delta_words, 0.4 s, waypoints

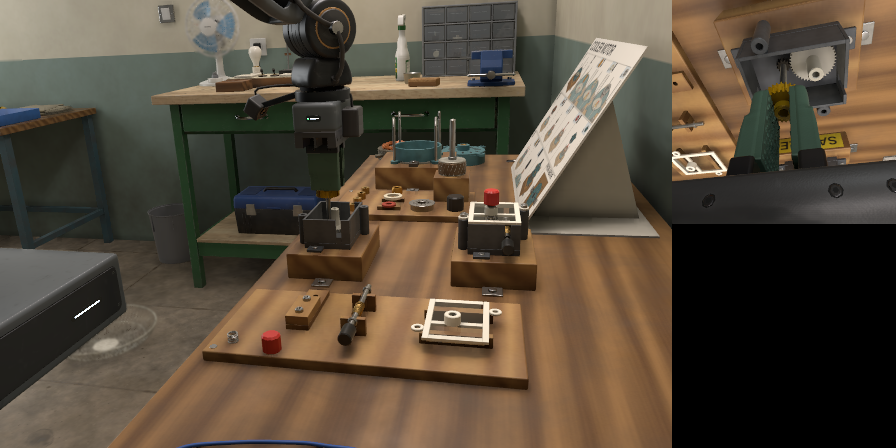R -21 188 765, 0 100 0, 24 0 97, 12. Base. Camera 308, -2 31 95, 100 5 0

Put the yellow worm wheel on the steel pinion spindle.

R down 10 cw 1 close 12 B500500500
